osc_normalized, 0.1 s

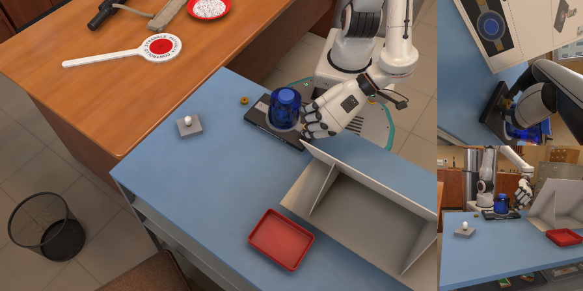R 549 -51 51, -13 -58 -80, 97 -23 1, 10, tips 23 45 176, 22 88 178, 9 63 89, -14 60 80, -31 59 72. Base. Camera 1239 -5 926, -50 -26 -82, -39 92 -5

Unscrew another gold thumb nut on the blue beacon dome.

[-0.003, 0.001, 0.000, 0.001, -0.001, 0.102, 1.00, 0.000, 0.000, 0.000, 0.000, 0.000, 0.000, 0.000, 0.000, 0.000, 0.000, 0.000, 0.000, 0.000, 0.000, 0.000, 0.000, 0.000, 0.000]
